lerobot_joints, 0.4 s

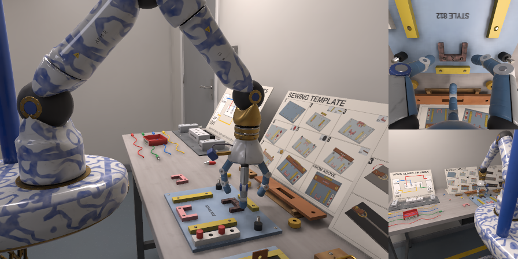R joints 25 38 15 105 -14 39 -62, 505 -107 38, -1 0 -100, 50 87 0, 80, tips 0 -48 146, 41 24 146, -42 24 146. Torso joints 535. Base. Camera 177 -697 360, 31 93 -22, 95 -32 0
{"j1.pos": 24.7, "j2.pos": 37.9, "j3.pos": 14.6, "j4.pos": 105.1, "j5.pos": -14.3, "j6.pos": 39.2, "j7.pos": -62.0, "grip.pos": 56, "thumb_x.pos": 0.0, "thumb_y.pos": -47.8, "thumb_z.pos": 146.1, "index_x.pos": 41.3, "index_y.pos": 23.6, "index_z.pos": 145.9, "middle_x.pos": -41.6, "middle_y.pos": 23.8, "middle_z.pos": 146.4, "t1.pos": 534.7, "forward.pos": 0.0, "left.pos": 0.0, "turn_left.pos": 0.0}

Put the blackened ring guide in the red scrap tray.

{"j1.pos": 24.5, "j2.pos": 38.9, "j3.pos": 14.2, "j4.pos": 105.3, "j5.pos": -14.7, "j6.pos": 37.9, "j7.pos": -61.8, "grip.pos": 56, "thumb_x.pos": 0.0, "thumb_y.pos": -47.2, "thumb_z.pos": 146.1, "index_x.pos": 41.6, "index_y.pos": 23.7, "index_z.pos": 146.0, "middle_x.pos": -41.5, "middle_y.pos": 23.9, "middle_z.pos": 146.4, "t1.pos": 534.7, "forward.pos": 0.0, "left.pos": 0.0, "turn_left.pos": 0.0}
